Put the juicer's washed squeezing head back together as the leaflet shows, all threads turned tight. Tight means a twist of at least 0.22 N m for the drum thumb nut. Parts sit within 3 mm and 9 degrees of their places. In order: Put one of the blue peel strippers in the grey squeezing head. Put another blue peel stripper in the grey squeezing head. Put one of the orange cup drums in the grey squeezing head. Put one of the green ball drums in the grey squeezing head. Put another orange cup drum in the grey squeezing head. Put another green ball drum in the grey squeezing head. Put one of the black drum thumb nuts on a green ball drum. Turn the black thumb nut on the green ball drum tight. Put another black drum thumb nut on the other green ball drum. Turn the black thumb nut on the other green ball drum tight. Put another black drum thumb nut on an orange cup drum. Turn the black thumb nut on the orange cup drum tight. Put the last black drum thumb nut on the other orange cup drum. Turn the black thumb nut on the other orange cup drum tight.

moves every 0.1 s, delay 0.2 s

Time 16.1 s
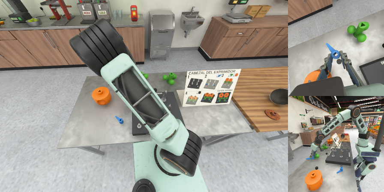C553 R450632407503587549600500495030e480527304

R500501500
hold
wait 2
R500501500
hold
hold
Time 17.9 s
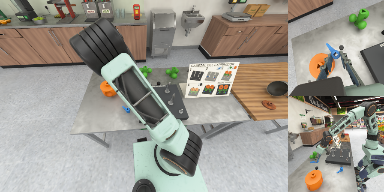C553 R450633407503587549600500495030e480528304

B448534500
B452532500
B456529500
B463524500
B471519500
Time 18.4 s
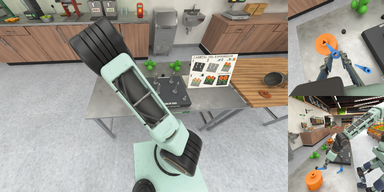C553 R450633407503587550600500495030e480528304

B480513500
B489507500
hold
hold
hold
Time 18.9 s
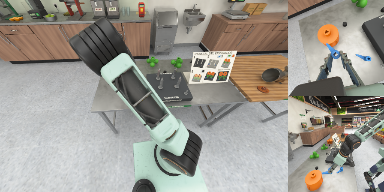C553 R450633407503587550600500495030e480528304

hold
hold
hold
R500488500
R503477497
R513475487498499500500
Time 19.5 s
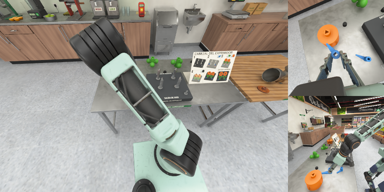C553 R450631407503587550600500495030e481527303

R525481478496499500500
R535488472495499499500
R541493469494499499500
R544497469494498499500
R546498471494498499500
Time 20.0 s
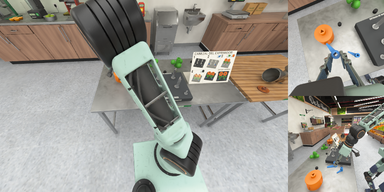C553 R464622395502590544600499497030e494514296

R548500474494498499500
R549502476494498499500
R550503477495498499500
R551503479496498500500
R552503482496498500500
